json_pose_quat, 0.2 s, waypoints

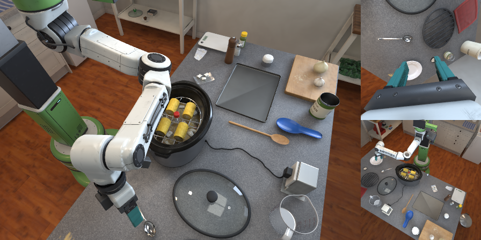R 759 -424 294, 23 -26 -94, 86 -39 32, 68. Base. Camera 941 -486 886, -20 54 -82, 95 31 -3
{"arm": {"position": [0.759, -0.424, 0.294], "rotation": [0.174, 0.832, 0.525, 0.028], "gripper": 0.068}, "base": [0.000, 0.000, 0.000]}

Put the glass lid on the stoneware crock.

{"arm": {"position": [0.793, -0.400, 0.288], "rotation": [0.163, 0.874, 0.446, 0.105]}}
